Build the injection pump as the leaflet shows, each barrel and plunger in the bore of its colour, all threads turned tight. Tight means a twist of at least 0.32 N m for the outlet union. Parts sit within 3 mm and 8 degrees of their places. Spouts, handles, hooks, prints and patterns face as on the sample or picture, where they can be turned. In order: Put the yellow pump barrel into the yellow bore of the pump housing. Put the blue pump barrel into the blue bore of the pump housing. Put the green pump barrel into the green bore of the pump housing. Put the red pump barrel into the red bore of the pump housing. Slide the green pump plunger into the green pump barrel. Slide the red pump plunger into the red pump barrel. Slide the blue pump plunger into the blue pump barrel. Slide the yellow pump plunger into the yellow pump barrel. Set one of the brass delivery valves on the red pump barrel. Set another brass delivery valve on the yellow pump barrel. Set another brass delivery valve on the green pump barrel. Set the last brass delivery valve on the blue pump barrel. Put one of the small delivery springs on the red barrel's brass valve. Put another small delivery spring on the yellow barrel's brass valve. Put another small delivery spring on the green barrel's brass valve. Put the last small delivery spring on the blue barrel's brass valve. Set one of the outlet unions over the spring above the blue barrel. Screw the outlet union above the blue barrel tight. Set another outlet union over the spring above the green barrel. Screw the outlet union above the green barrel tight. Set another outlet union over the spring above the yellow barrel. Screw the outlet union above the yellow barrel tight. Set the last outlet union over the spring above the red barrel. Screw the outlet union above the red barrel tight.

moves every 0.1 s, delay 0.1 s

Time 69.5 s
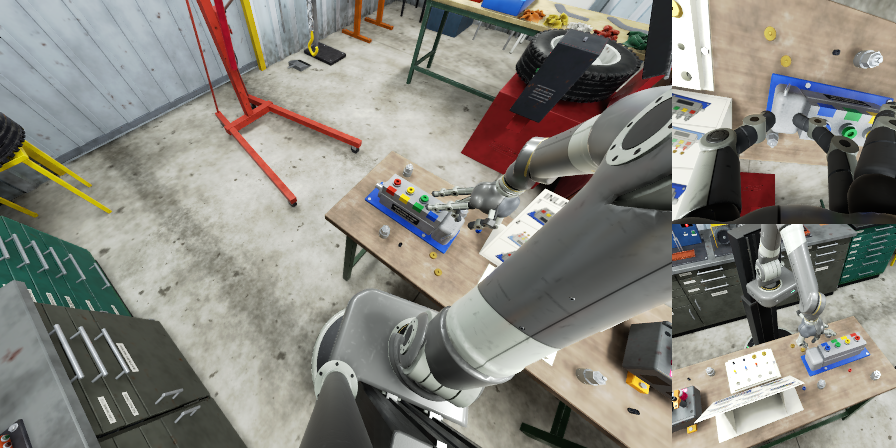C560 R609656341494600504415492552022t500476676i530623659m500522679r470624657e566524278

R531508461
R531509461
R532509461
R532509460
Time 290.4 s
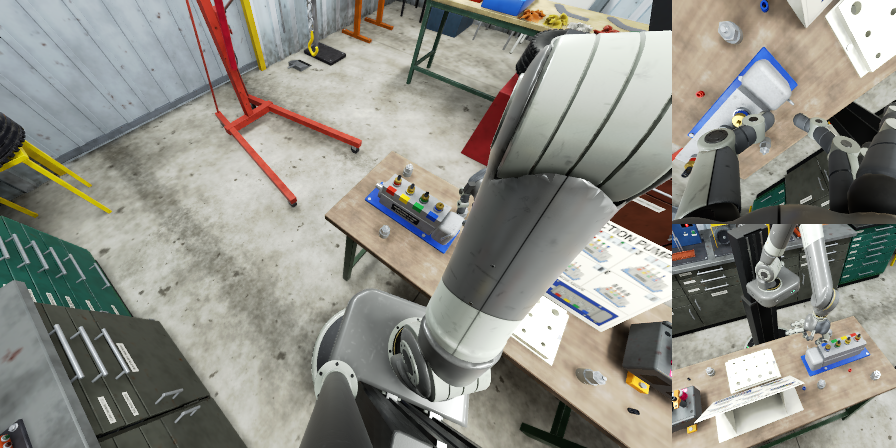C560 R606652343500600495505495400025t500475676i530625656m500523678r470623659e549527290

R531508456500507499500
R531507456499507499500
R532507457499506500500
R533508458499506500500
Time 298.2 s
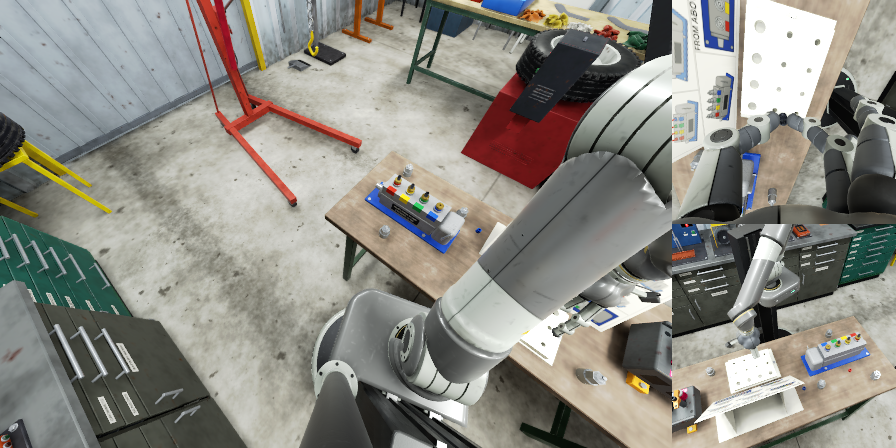C560 R651658287498600496448495415008t500482675i530595676m500513677r470602674e573531291

R469488544
R469489543
R469490544500499501500
R469491544
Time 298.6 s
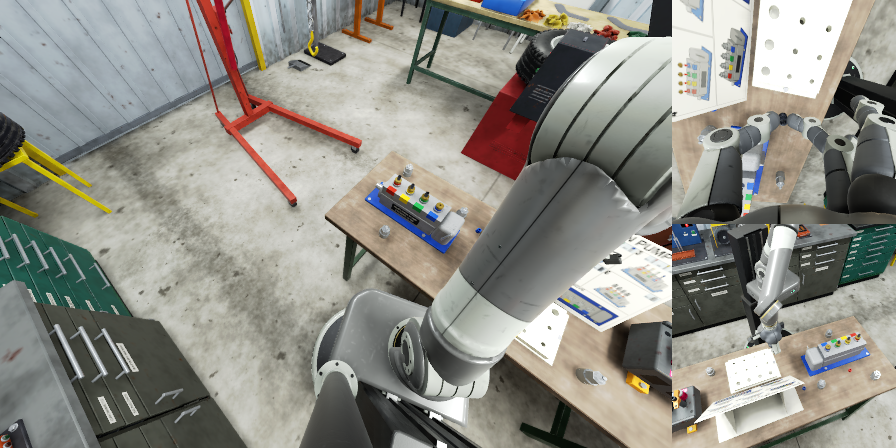C560 R635652308498600495449495414008t500482675i530595676m500513677r470602674e560527290

R469491545
R469491544
R469492544
R469493544500499500500e487502504
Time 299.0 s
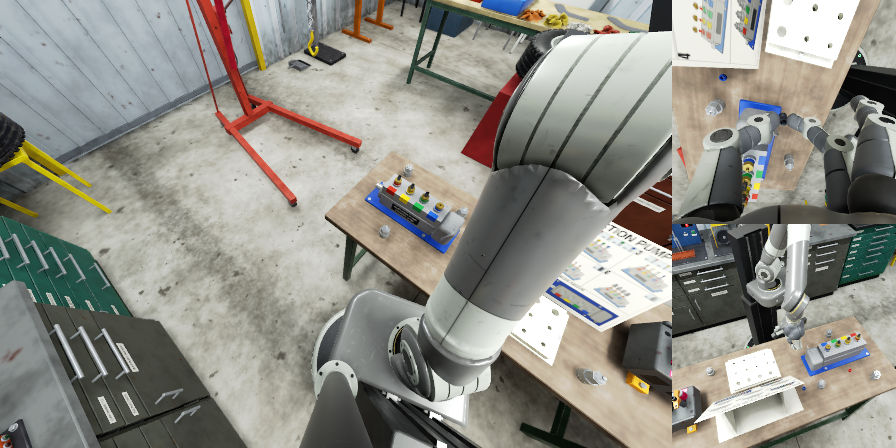C560 R621648328498600495449495414008t500482675i530595676m500513677r470602674e551527290

R469495544e488503507
R469496545501499501500e486506512
R468499545e485509516
R468503544e486511517
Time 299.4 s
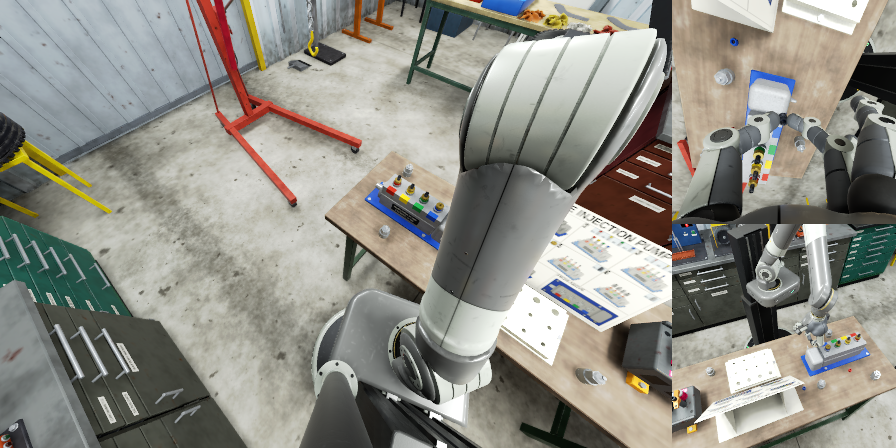C560 R607646348497600495450494413008t500482675i530595676m500513677r470602674e544529294

R473509538501499500500
R478515532501498500500
R487516519
R495513508
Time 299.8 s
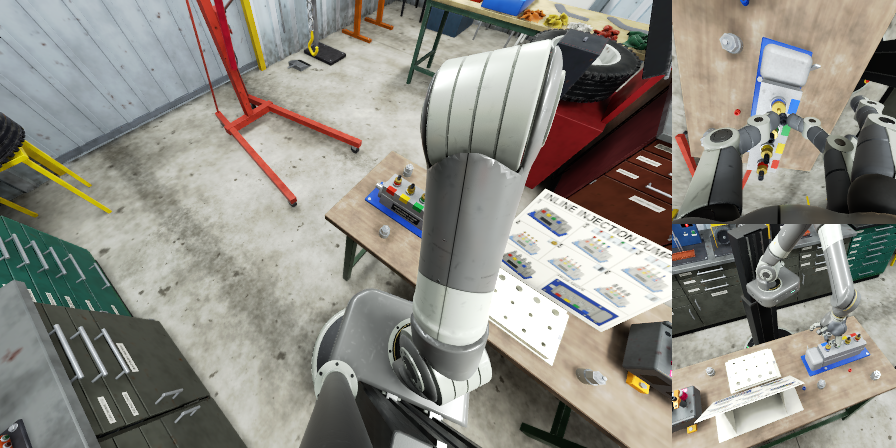C560 R595651364498600495452494413008t500482675i530595676m500513677r470602674e538534302

R499507501
R501502499
hold
hold
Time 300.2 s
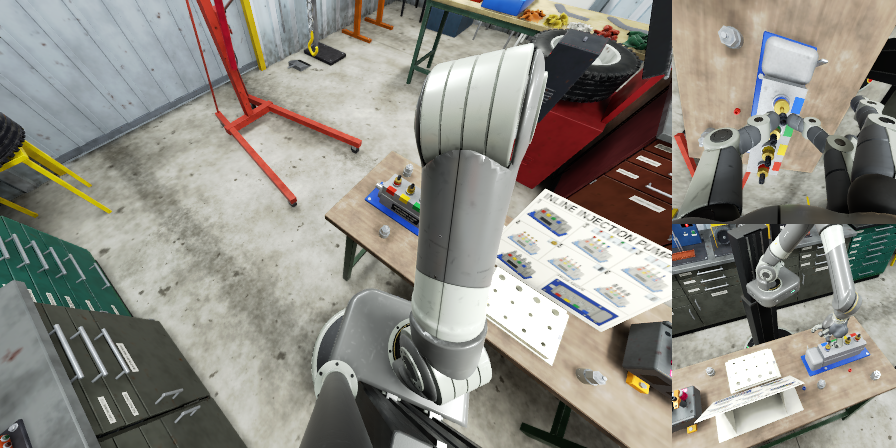C560 R595654365498600496452495413008t500482675i530595676m500513677r470602674e537536305

hold
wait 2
R501504500
R501508500
R501509500
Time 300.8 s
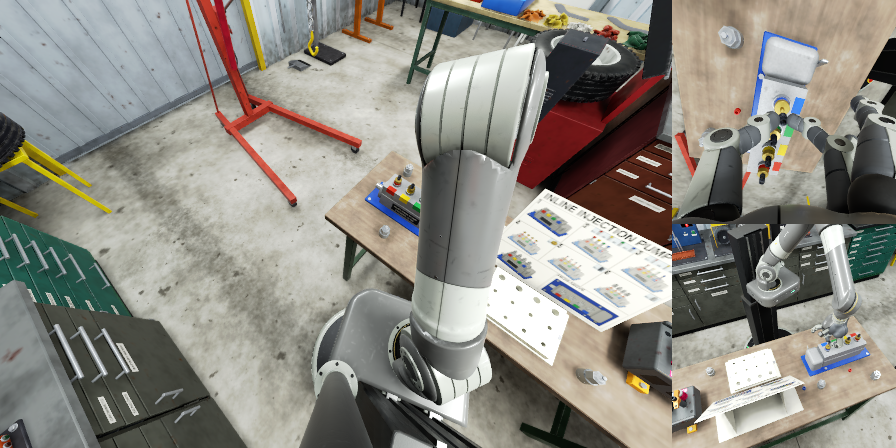C560 R595654365498600496452495412008t500482675i530595676m500513677r470602674e538536305

R501507499
R500506499
R500506500
R500504501
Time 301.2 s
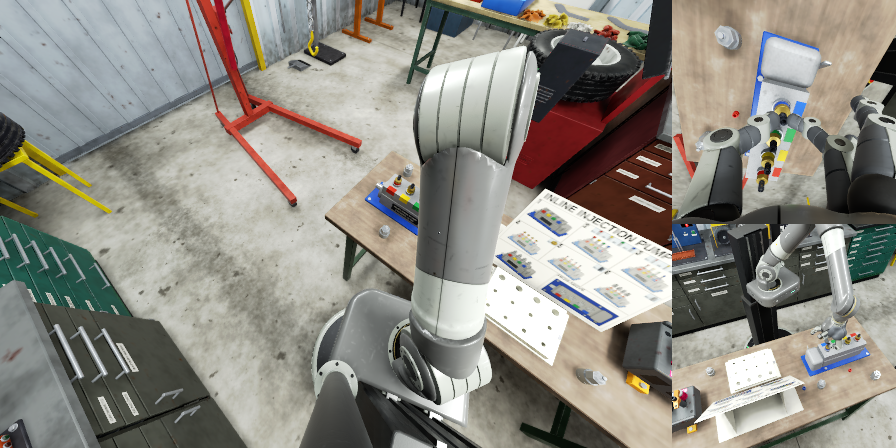C560 R595658364497600496452495413008t500482675i530595676m500513677r470602674e538538307

hold
hold
hold
Rt500503499m500494498r500503498
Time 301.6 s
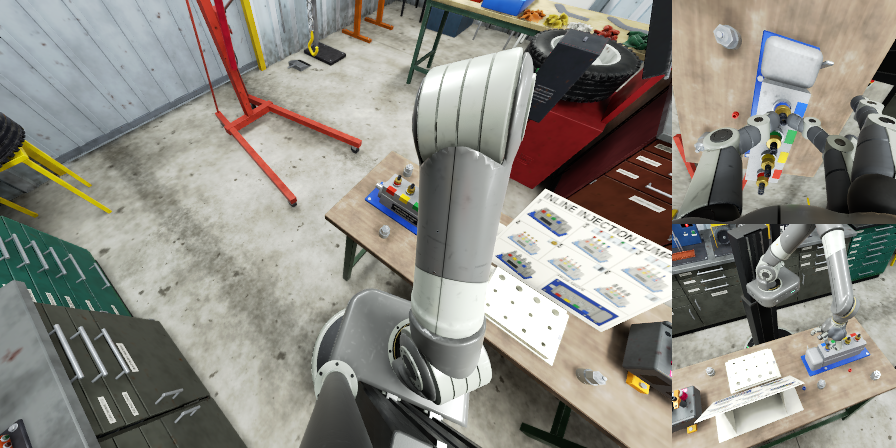C560 R595659365497600496452495413008t500482675i530595676m500513677r470602674e538538308

Rt500499500m500499500r500501500
Rt500498500m500501500
Rt500497500m500503500
Rm500503500
Rt500498500i500502499m500503500
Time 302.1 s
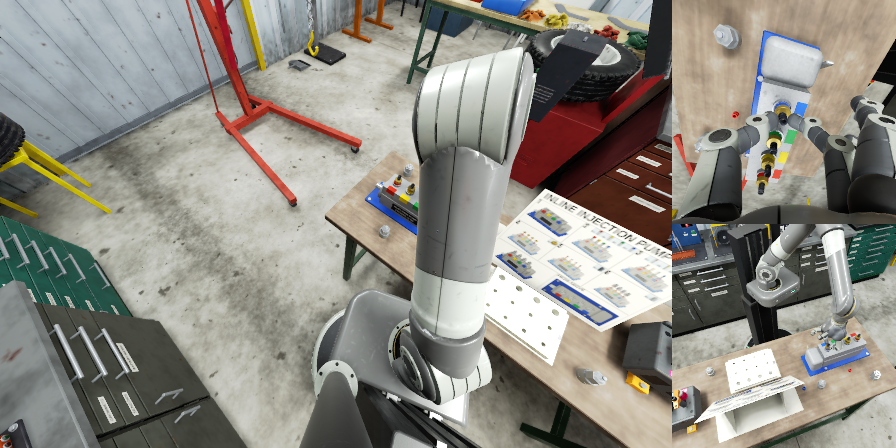C560 R595659365497600496452495413012t500480675i530595676m500515677r470602674e538538308

Ri500513493m500504500r500510493
Rt500498501i500517491m500504501r500512492
Ri500519488r500512492
Rt500498501i500515489r500512491
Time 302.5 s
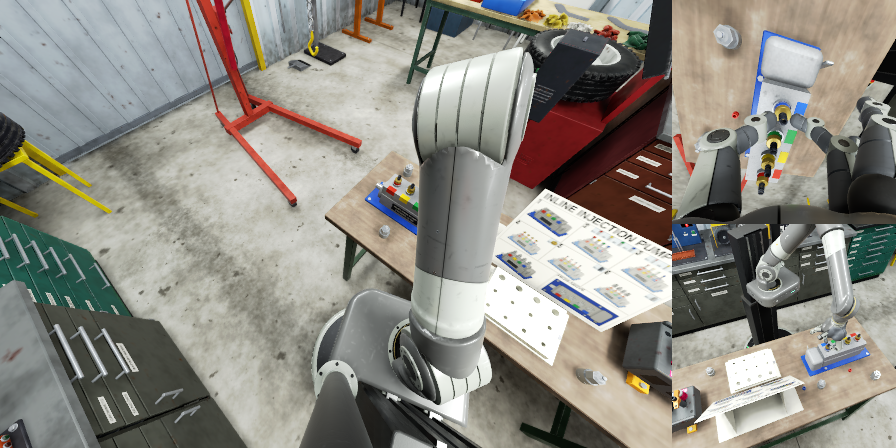C560 R595659365497600496452495413017t500478675i530606671m500519677r470609670e538538308

Ri500511491r500509493
Ri500509493m500501500
Rr500505496
R500497500r500504496
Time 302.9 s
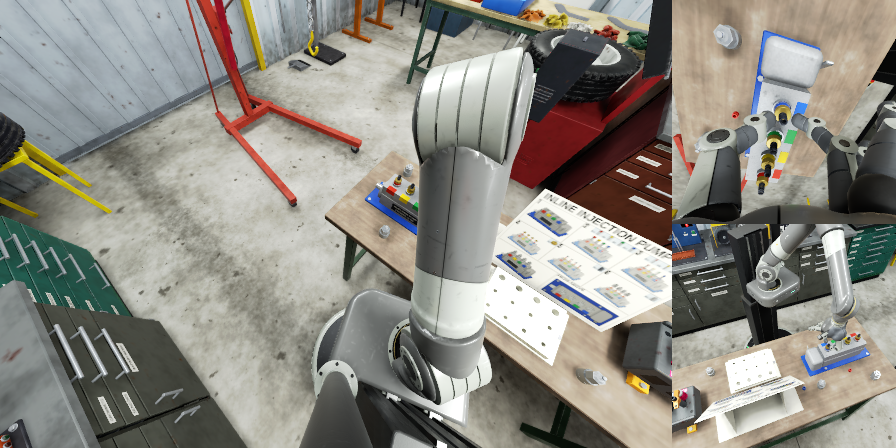C560 R595659365497600496452495413020t500477676i530622660m500521678r470620661e538538308

R500492499500498500500i500501499
R495486499500491500500t500491500m500508500r500504496
R488481498500480500500t500489500m500510500r500503497
R477484495501473500500
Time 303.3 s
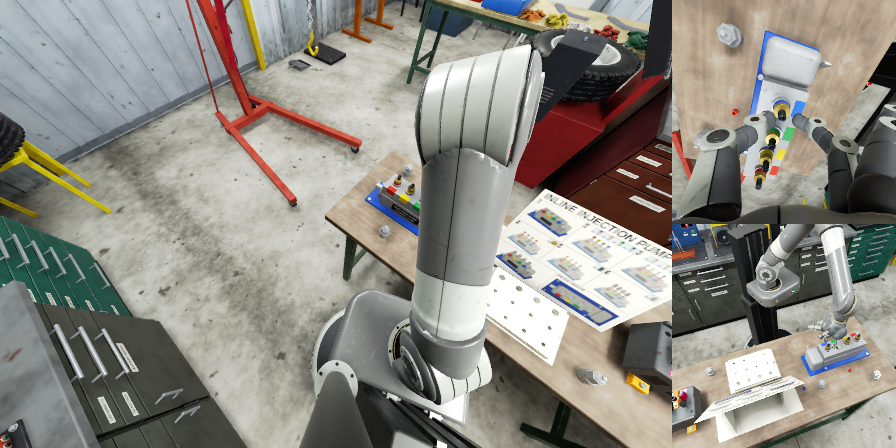C560 R594655364498600496457495410023t500476676i530624658m500522678r470620661e538536305

R464492491501470500500t500495500i500502498
R455502489501469500500r500503497
R452510490501469500500
R455518490501469500500r500503497
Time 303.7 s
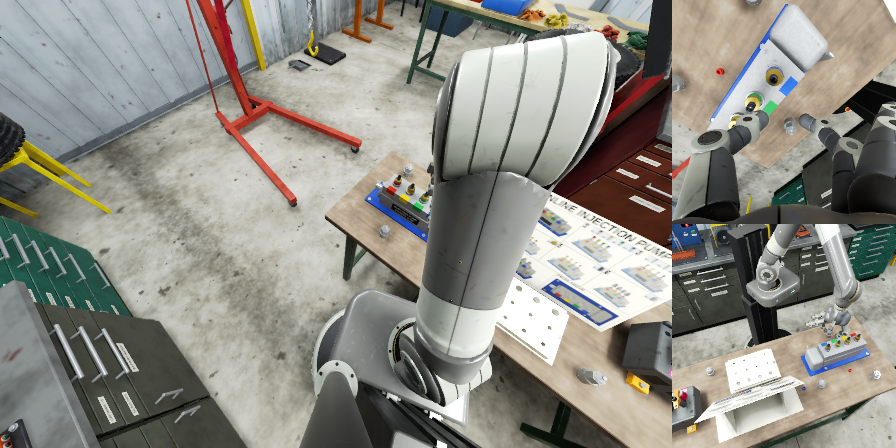C560 R580652361500600497501497400041t500467676i530623659m500531678r470619662e537529293

R459525491501468500500r500503497
R462531491501470501500r500503497
R465536492501473501500i500503497r500503497
R471537493501475501500
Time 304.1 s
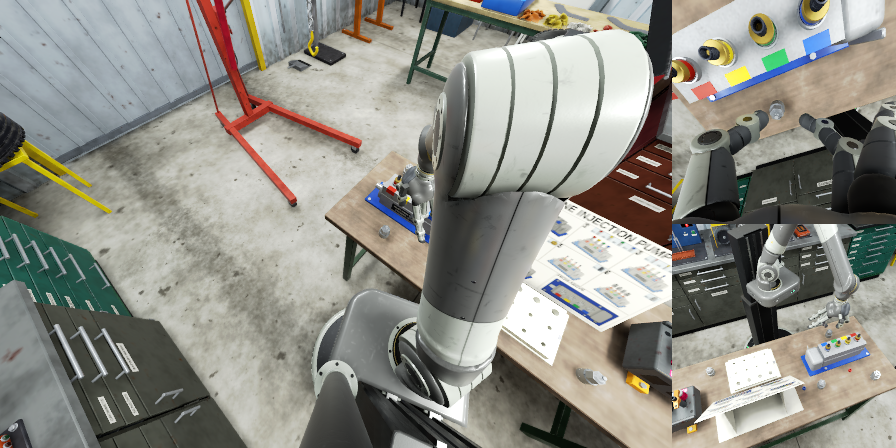C560 R561662357501600499547498412041t500467676i530623659m500531678r470617663e535527289

R478534495501476501500
R486526497501482501500
R492518498500491501500r500506495
R497510498500497501500
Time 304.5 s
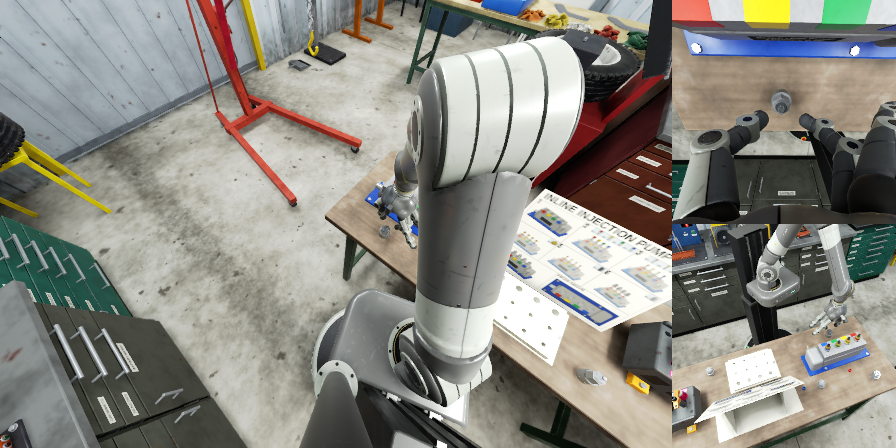C560 R551677354501600500575500434041t500467676i530622659m500531678r470615665e532531295

hold
Rr500505496
Rr500505496
Rr500505496
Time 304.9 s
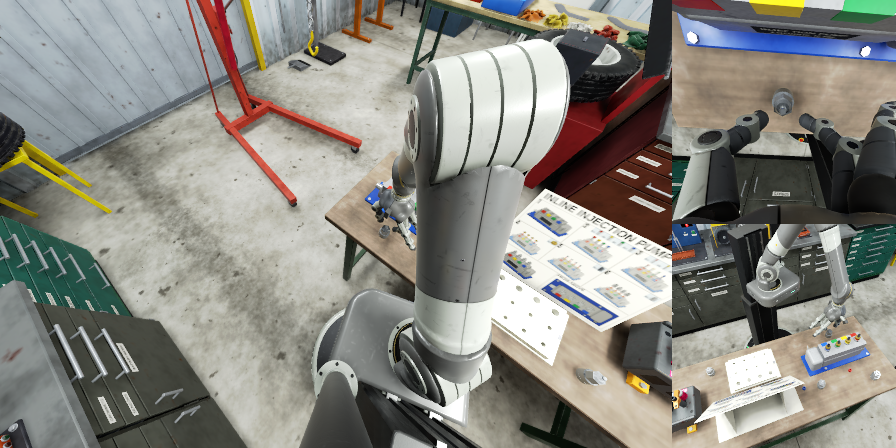C560 R550680354500600500577500436041t500467676i530622659m500531678r470619662e533532297

Rr500504496
R500500500r500503497
hold
hold
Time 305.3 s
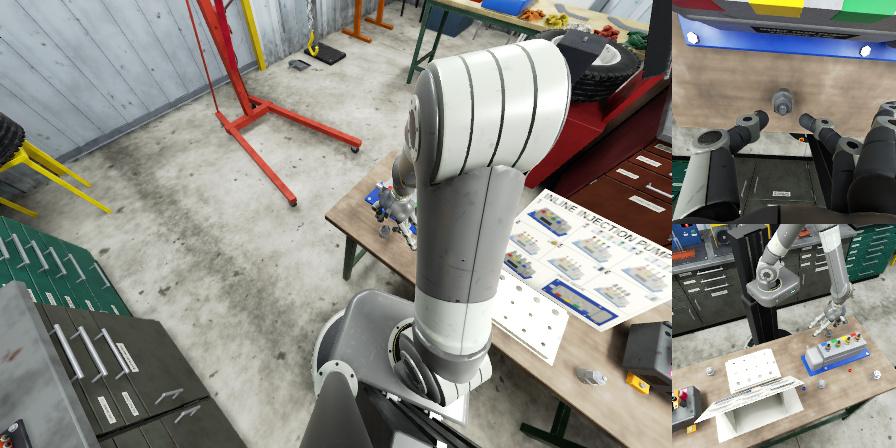C560 R550680354500600500577500436041t500467676i530622659m500531678r470623658e533532297

R500505501
R500510501
R500518502500499500500
R500522501t500503500i500502498m500497500
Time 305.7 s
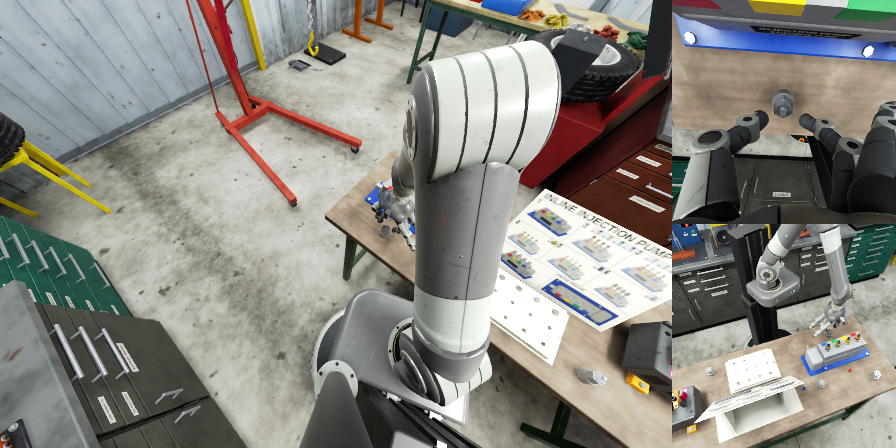C560 R550682354500600500577500436041t500467676i530622659m500531678r470624657e532533299

R501519500t500507498i500501499m500490497r500498502
R500512500t500503500i500502498m500497500r500501500
R500506500t500509498i500501499m500488497r500497502
Rt500499501i500505496m500503502r500501499
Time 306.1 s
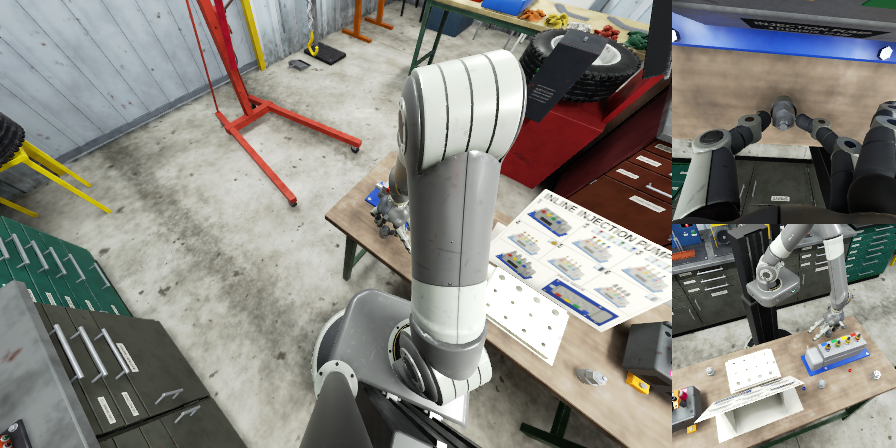C560 R550690354500600500577500437031t500471675i530621660m500525677r470624657e532537305

hold
Rt500503500i500503497m500496500r500504497
Rt500515495i500497502m500478492r500500499
Rt500525490i500493506m500463483r500495504
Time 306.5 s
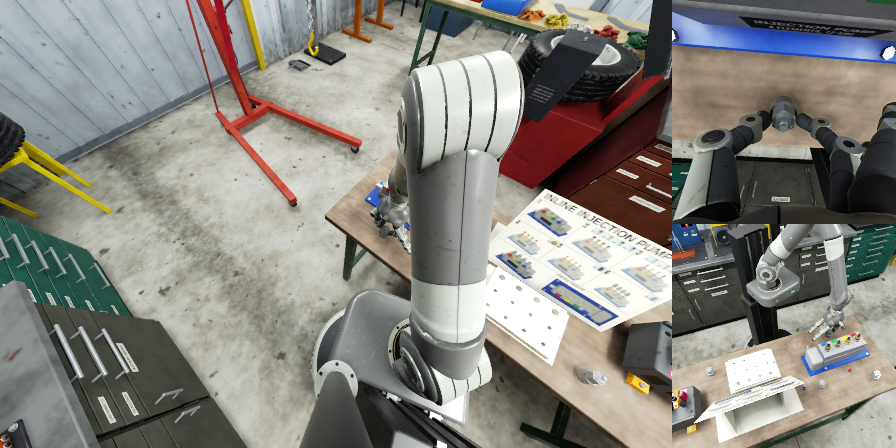C560 R550690355500600500577500436031t500471676i530625657m500526678r470622659e532537306

Rt500527488i500493506m500461480r500492506
Rt500527488i500492506m500461480r500492506
Rt500527489i500492506r500492506
Ri500492506r500492505
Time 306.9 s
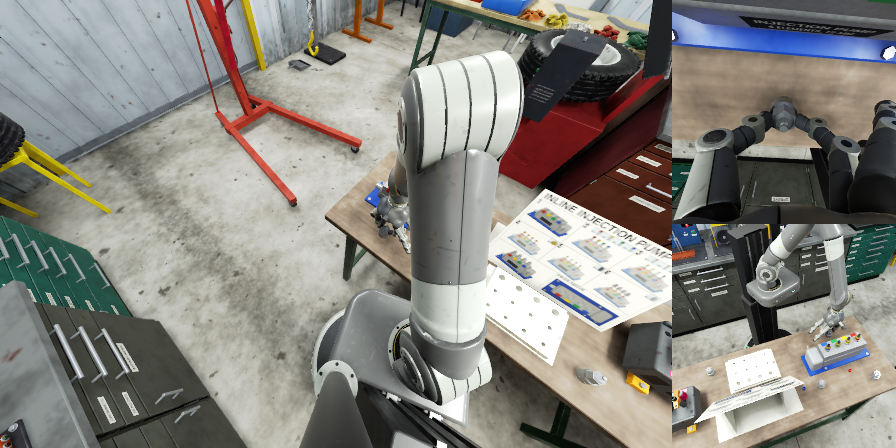C560 R550691354500600500577500437024t500475675i530617663m500522677r470616664e532538306

Rt500526489i500492505r500492505
Ri500492505r500492505
R500498500i500492505r500492505
R500494500500498500500i500492505r500492505
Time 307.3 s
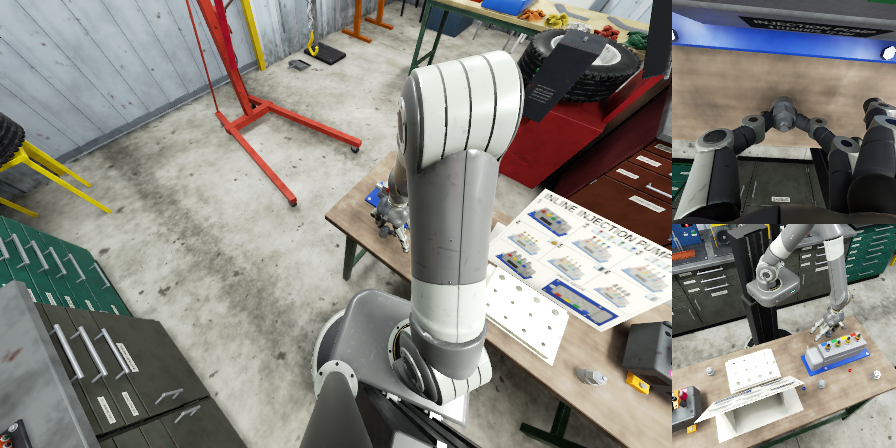C560 R550691355500600500577500437024t500475675i530607670m500522677r470607670e532538306

R500487500500496500500i500493504r500492504
R501475500500490500500
R501463500500483500500
R502454500500476500500i500498500r500497501
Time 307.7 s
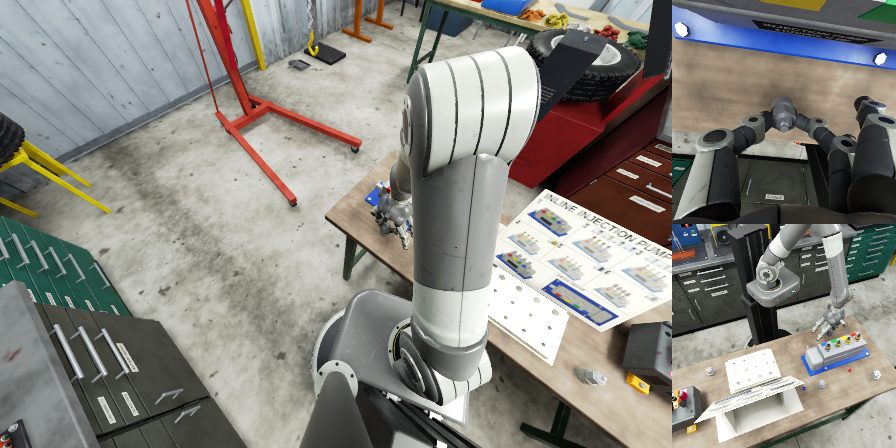C560 R550685354500600500582500443024t500475675i530599675m500522677r470597675e533534301

R503449500500472500500
R505448501500469500500i500498501
R506451502499467500500i500498501
R508455503499467500500
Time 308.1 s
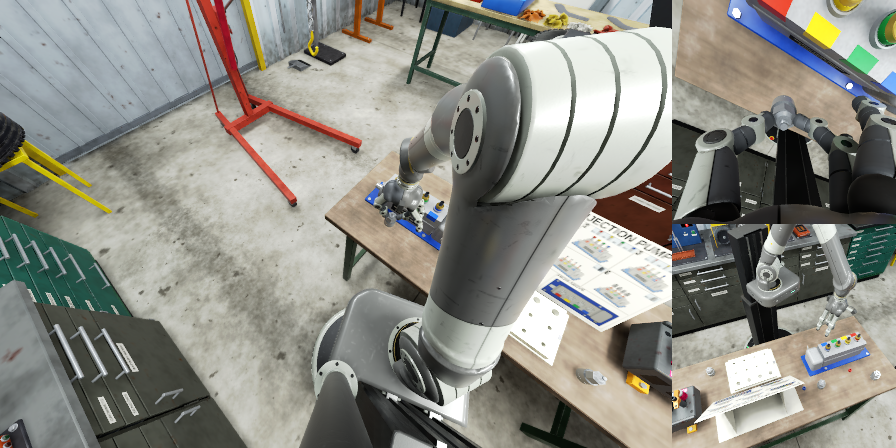C560 R552663355500600501598500481023t500475675i530597675m500522677r470595676e540525285

R509459503499467500500
R511464503499467500500t500526489m500464481
R512469503500468500500i500499500
R514475504500468500500
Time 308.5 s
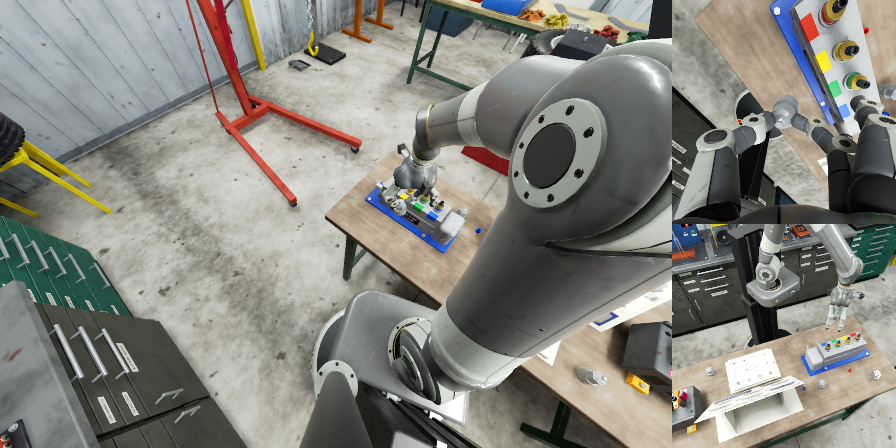C560 R555647356500600500597500526020t500476674i530595676m500519676r470594676e545521274

R515478504499467500500
R517483505499467500500
R519487506500468500500
R527490507500470500500
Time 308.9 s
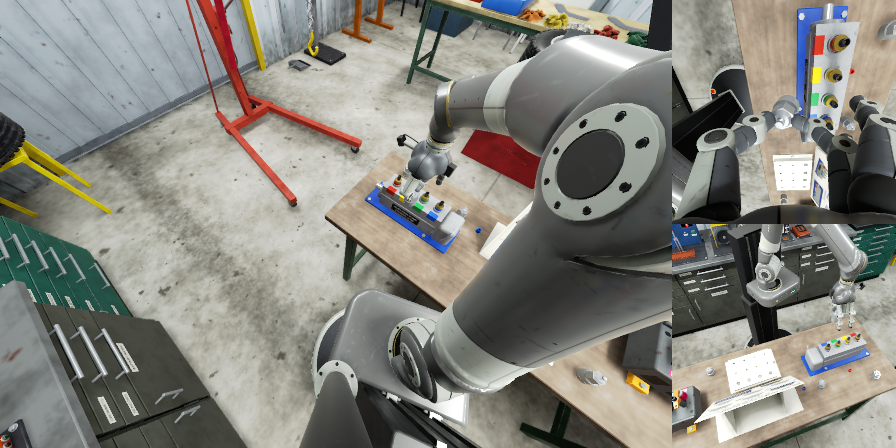C560 R561636358500600500572500569020t500476675i530594676m500519676r470594676e548521271

R535492508500472499500
R539497509500471500500
R539502508500469500500
R536509507500468499500
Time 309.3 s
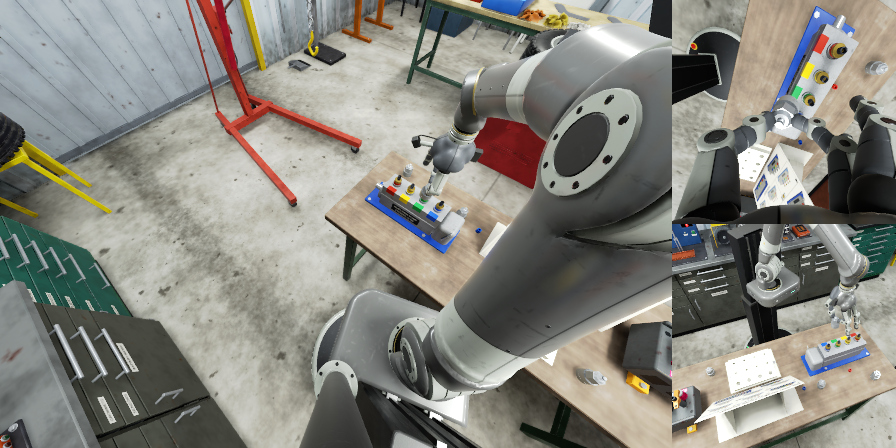C560 R576632362500600500528500596020t500476675i530594676m500519676r470594676e550522276

R531515505500469499500
R526521504500472500500
R523523503500476500500
R516519501501484500500
